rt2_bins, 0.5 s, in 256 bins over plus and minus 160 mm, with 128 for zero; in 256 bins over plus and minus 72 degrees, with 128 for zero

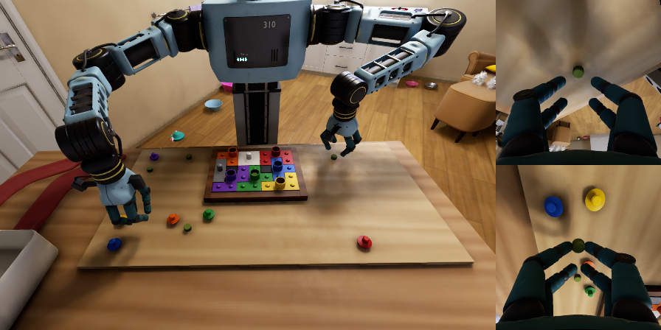R 561 -304 81, 1 4 -100, -100 -3 -1, 15, tips 19 -15 131, 19 15 131, -19 11 129, -19 -9 129. L 291 260 57, -18 16 -97, -69 -73 0, 35, tips 19 25 131, 19 -26 132, -19 -25 131, -19 25 131. Base. Camera 881 -23 522, -74 -3 -67, 0 100 -4

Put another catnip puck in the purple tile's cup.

0 66 220 131 128 128 128 255 128 128 128 128 128 128 128 128 128 128 128 128 128 128 128 128 128 128 177 128 128 128 128 128 128 128 128 128 128 128 128 128 128 128
